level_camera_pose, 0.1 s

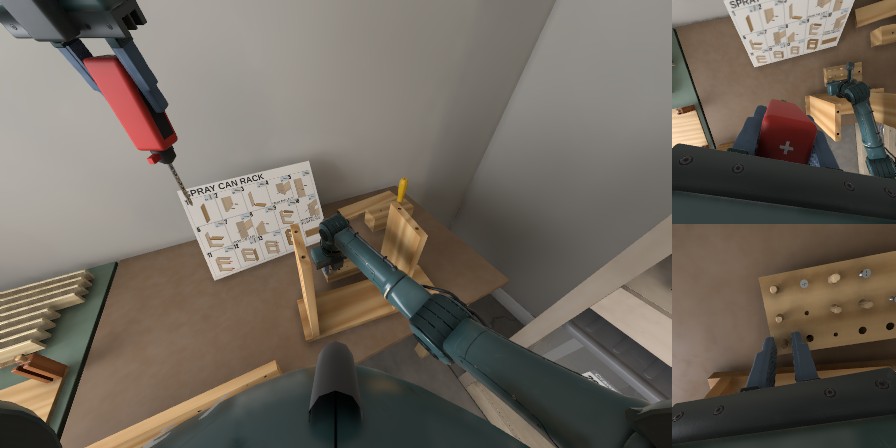R -18 585 434, -7 98 16, 90 -1 43, 19. L -263 77 330, 0 97 26, 100 0 1, 42. Base. Head 0 42. Camera 637, 0 67 74, 100 0 0
R495646358493598516590499543019 L434519333500597526600500501042 B500500500 E500500

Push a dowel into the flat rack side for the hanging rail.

R495646358493598516590499543000 L434519332500597526600500501032
